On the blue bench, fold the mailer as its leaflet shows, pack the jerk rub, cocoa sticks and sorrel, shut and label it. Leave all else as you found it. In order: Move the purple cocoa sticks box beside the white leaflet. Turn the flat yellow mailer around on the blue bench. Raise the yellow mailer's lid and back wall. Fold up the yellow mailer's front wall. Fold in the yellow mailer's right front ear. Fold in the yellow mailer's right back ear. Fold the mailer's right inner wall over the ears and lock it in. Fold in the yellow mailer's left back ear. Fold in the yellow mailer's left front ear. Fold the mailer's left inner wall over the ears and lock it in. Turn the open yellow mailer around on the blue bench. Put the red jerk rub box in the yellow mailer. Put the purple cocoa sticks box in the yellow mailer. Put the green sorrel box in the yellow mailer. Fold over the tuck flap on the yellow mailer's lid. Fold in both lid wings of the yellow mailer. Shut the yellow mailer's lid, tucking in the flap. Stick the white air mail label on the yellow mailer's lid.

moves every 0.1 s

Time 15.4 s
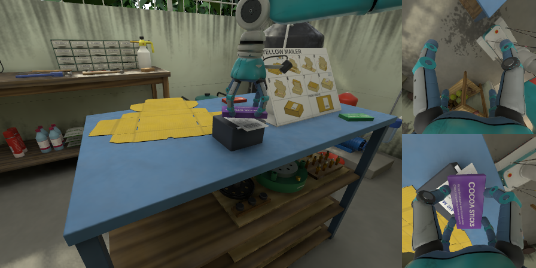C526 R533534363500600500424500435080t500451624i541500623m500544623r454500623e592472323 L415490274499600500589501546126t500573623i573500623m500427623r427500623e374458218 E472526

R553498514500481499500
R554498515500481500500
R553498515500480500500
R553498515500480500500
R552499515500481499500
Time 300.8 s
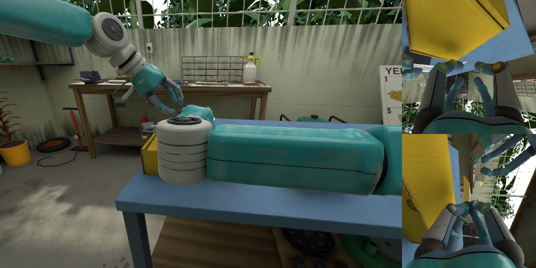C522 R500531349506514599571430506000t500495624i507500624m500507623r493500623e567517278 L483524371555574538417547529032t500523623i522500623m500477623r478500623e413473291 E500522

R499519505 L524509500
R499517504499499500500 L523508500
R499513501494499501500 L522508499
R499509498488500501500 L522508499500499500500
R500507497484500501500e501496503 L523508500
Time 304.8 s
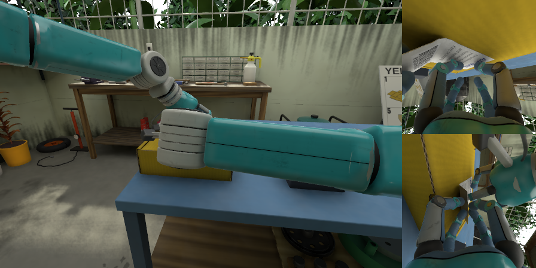C522 R499540350505537593572435522017t500479621i509500620m500508620r484500621e565518277 L502540372555574539416547529032t500522623i523500624m500477623r478500623e434485292 E500522

R501496493i515500504m500516504r489500503 Lt500511503
R501496486r489500502
R501496480r493500501 Lt500512504
R501496477e505504498 Li502500500
R505495479r501500498
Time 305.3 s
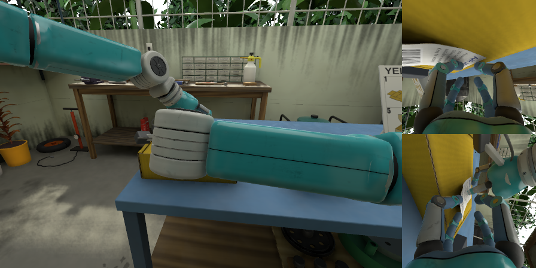C522 R499537341505537593572435522034t500476623i523500623m500523623r472500624e567520277 L502540372555574539417547529032t500522623i523500623m500477623r478500623e434485293 E500522

R520494490r504500499 Lt500512503
R536493502r504500499
R547492508r504500500e544496500
R550491510e547492499
R550490511e546491496 Li501500500
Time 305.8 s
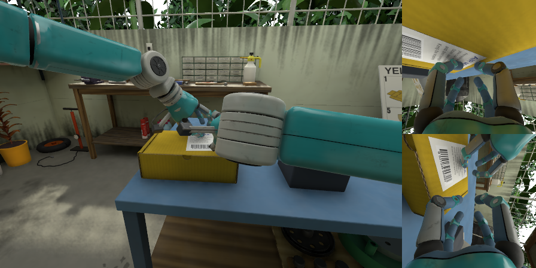C522 R520533343505537593572435522034t500476623i523500623m500523623r476500623e585519276 L502540372555574539417547529032t500522623i523500623m500477623r478500623e434485292 E500522

R551490511e545490493
R551490511e544489490
R547491510e539488489
R529493506
R509497502
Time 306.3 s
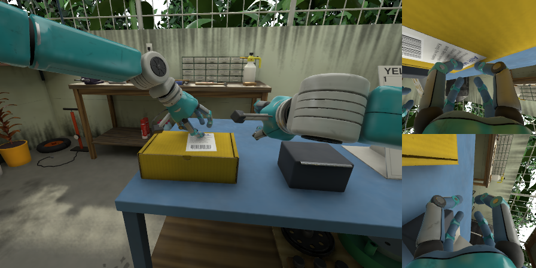C522 R542530347505537593572435522034t500476623i523500623m500523623r476500623e606513271 L502540372555574539416547529032t500522623i523500623m500477623r478500623e434485293 E500522

hold
Li500500501
hold
Lt500511503
R499500501
hold
Li500500499
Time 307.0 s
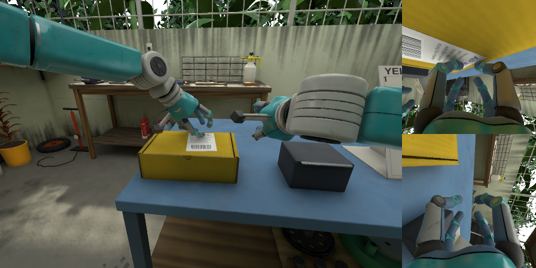C522 R541530348505537593572435522034t500476623i523500623m500523623r476500623e606513271 L502540372555574539417547529032t500522623i522500623m500477623r478500623e434485292 E500522

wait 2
L499496499
L499489497t500511503e495489503
L500489491500501500500
L503492482500502500500t500498500i500500501
L505496476500502500500t500492498
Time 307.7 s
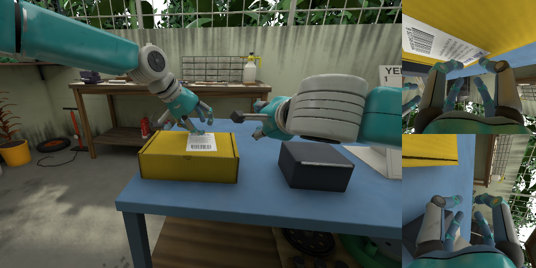C522 R541530348505537593572435522034t500476623i523500623m500523623r476500623e606513271 L503537368555574537417547530042t500532626i523500623m500477623r478500623e430480293 E500522

L504498476500502500500t500491498
L503503484500502500500t500494498
L502507492
L501510496
L500508498
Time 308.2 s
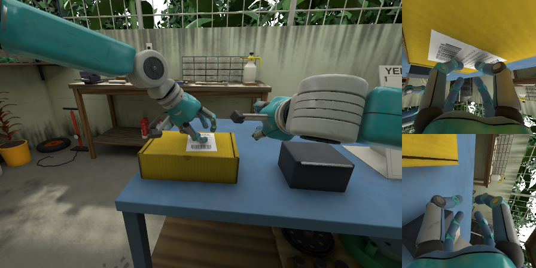C522 R541530348505537593572435522034t500476623i523500623m500523623r476500623e606513271 L504540361556574536418547532032t500523623i523500624m500477623r478500623e425479293 E500522

L499497499
L500489497
L500487491i501500500e493486501
L499492483e488482499
R500498499 L499496477e488482499
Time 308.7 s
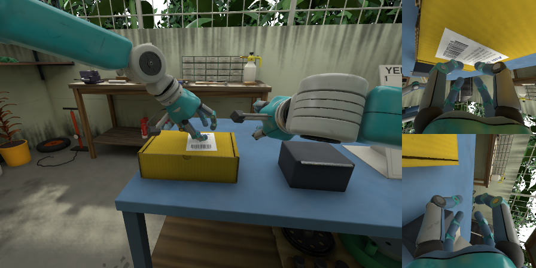C522 R541530348505537593572435522034t500476623i523500623m500523623r476500623e606513271 L504537357556574536418547532032t500522623i523500623m500477623r478500623e422474293 E500522

L499498477e490484499
L499503485e495491499
L499508493
L500510497
L500510499
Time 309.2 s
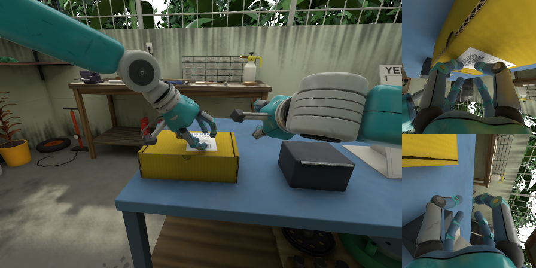C522 R541530348505537593572435522034t500476623i523500623m500523623r476500623e606513271 L504540351556574536418547532032t500522623i523500623m500477623r478500623e420471293 E500522

L500505499
hold
Lt500503501
hold
R502498501t500496500i505500500m500505500r496500500 L500500499t500508502i505500500m500496500r496500500
R516494512t500488500i513500500m500513500r487500500 L500490499t500519502i515500500m500488500r487500500
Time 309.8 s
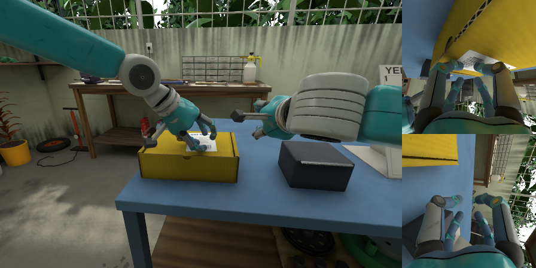C522 R541530348505537593572435522034t500476623i523500623m500524623r476500623e606513271 L504541351556574536418547532031t500521622i522500623m500477623r477500623e420472293 E500522

R528490522t500480500i521500500m500521500r479500500 L500478499t500530500i526500499m500480500r479500500
R522491517t500475500i526500500m500526500r474500500 L499471500t500533498i527500500m500474500r474500500
Rt500478500i523500500m500523500r477500500 L494471499t500522499i523500500m500476500r476500500
R500498500r485500499 L480475498t500509500e479484494
Rr492500499 L465480498r491500499e469486491
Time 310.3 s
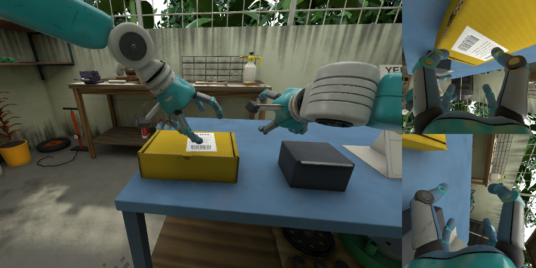C522 R550527354505537593572435522092t500447623i551500624m500552624r448500624e611510270 L502530351556574536418547532095t500557623i553500624m500449624r449500624e415464291 E500522

L457483498e463491488
L455484498e461495485
L454483498e462495483
L454484497e464498482
L454485497e466500481
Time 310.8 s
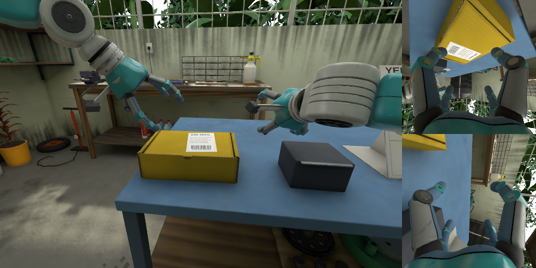C522 R550527355505537593572435522100t500443623i556500623m500556624r444500623e611510270 L476521350556574536418547532100t500557623i557500623m500444623r443500623e395461283 E500522

L456486498e469500480
L473490498e483498488
hold
R501498499
hold
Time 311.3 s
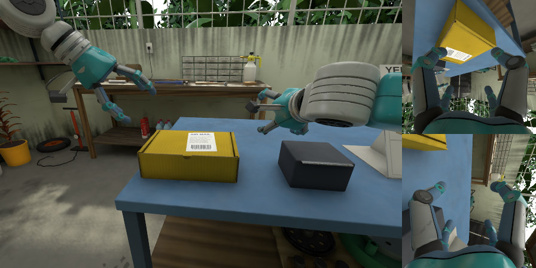C522 R550527354505537593572435522100t500443623i556500623m500556624r444500623e611510270 L464517350556574536418547532100t500557623i557500623m500444623r443500623e386460278 E500522

hold
hold
hold
R500498498
R500498498
hold
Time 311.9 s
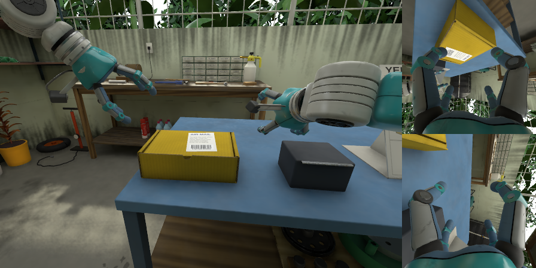C522 R550527354505537593572435522100t500443623i556500623m500556624r444500623e611510270 L464517350556574536418547532100t500557623i557500623m500444623r443500623e387460278 E500522

hold
hold
hold
hold
hold
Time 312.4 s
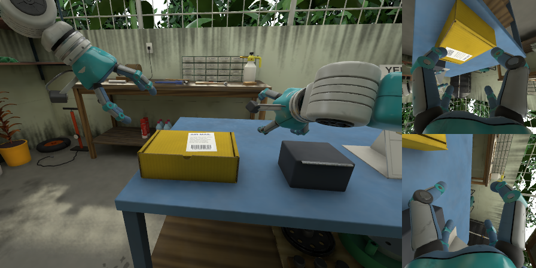C522 R550527354505537593572435522100t500443623i556500623m500556624r444500623e611510270 L464517350556574536418547532100t500557623i557500623m500444623r443500623e387460278 E500522

hold
hold
hold
hold
hold
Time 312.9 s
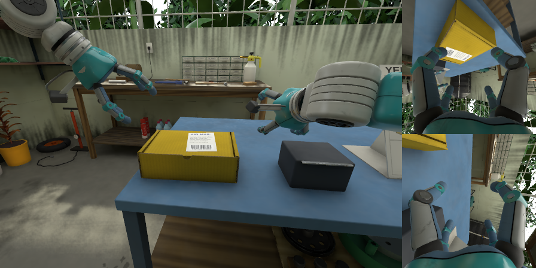C522 R550527354505537593572435522100t500443623i556500623m500556624r444500623e611510270 L464517350556574536418547532100t500557623i557500623m500444623r443500623e387460278 E500522

done
